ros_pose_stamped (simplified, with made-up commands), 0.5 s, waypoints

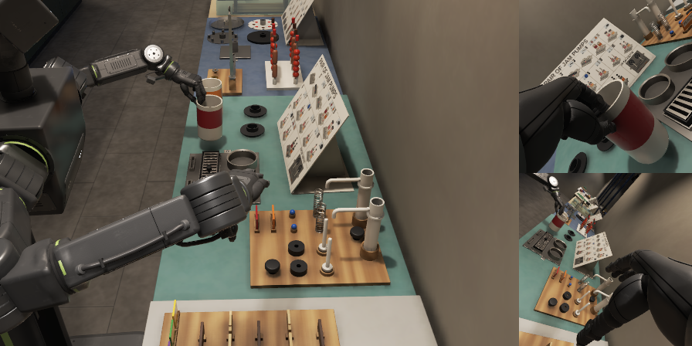R 475 -303 411, 11 32 -94, 30 89 34, 81, tips 13 -10 103, 18 89 104, 3 90 105, -11 90 102, -24 88 86. L 377 554 163, 31 -11 -94, -89 32 -33, 0, tips 12 -34 103, 20 -42 105, 6 -43 105, -9 -36 47, -18 -35 42. Base. Camera 458 -961 957, 6 81 -58, 100 -8 -1
right_pose: {position: {x: 0.4751, y: -0.3026, z: 0.4105}, orientation: {x: 0.162, y: 0.972, z: 0.170, w: 0.028}}
right_gripper: {position: 0.0806}
right_thumb: {thumb_x: 0.0126, thumb_y: -0.0104, thumb_z: 0.1033}
right_index: {index_x: 0.0177, index_y: 0.0891, index_z: 0.1042}
right_middle: {middle_x: 0.0033, middle_y: 0.0897, middle_z: 0.1053}
right_ring: {ring_x: -0.0105, ring_y: 0.0900, ring_z: 0.1021}
right_little: {little_x: -0.0237, little_y: 0.0879, little_z: 0.0857}
left_pose: {position: {x: 0.3766, y: 0.5537, z: 0.1626}, orientation: {x: -0.568, y: 0.806, z: -0.137, w: 0.094}}
left_gripper: {position: 0.0000}
left_thumb: {thumb_x: 0.0118, thumb_y: -0.0337, thumb_z: 0.1033}
left_index: {index_x: 0.0198, index_y: -0.0417, index_z: 0.1049}
left_middle: {middle_x: 0.0057, middle_y: -0.0432, middle_z: 0.1054}
left_ring: {ring_x: -0.0089, ring_y: -0.0359, ring_z: 0.0468}
left_little: {little_x: -0.0184, little_y: -0.0350, little_z: 0.0424}
base: {forward: 0.0000, left: 0.0000, turn_left: 0.000}

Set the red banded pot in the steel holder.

right_pose: {position: {x: 0.4751, y: -0.3031, z: 0.4104}, orientation: {x: 0.162, y: 0.972, z: 0.170, w: 0.028}}
right_thumb: {thumb_x: 0.0125, thumb_y: -0.0103, thumb_z: 0.1033}
right_index: {index_x: 0.0178, index_y: 0.0890, index_z: 0.1043}
right_middle: {middle_x: 0.0033, middle_y: 0.0896, middle_z: 0.1053}
right_ring: {ring_x: -0.0106, ring_y: 0.0899, ring_z: 0.1022}
right_little: {little_x: -0.0237, little_y: 0.0878, little_z: 0.0858}
left_pose: {position: {x: 0.4689, y: 0.4443, z: 0.1708}, orientation: {x: -0.473, y: 0.860, z: -0.175, w: 0.084}}
left_thumb: {thumb_x: 0.0190, thumb_y: -0.0710, thumb_z: 0.0770}
left_index: {index_x: 0.0137, index_y: -0.0228, index_z: 0.0939}
left_middle: {middle_x: 0.0029, middle_y: -0.0218, middle_z: 0.0901}
left_ring: {ring_x: -0.0091, ring_y: -0.0361, ring_z: 0.0465}
left_little: {little_x: -0.0180, little_y: -0.0346, little_z: 0.0432}
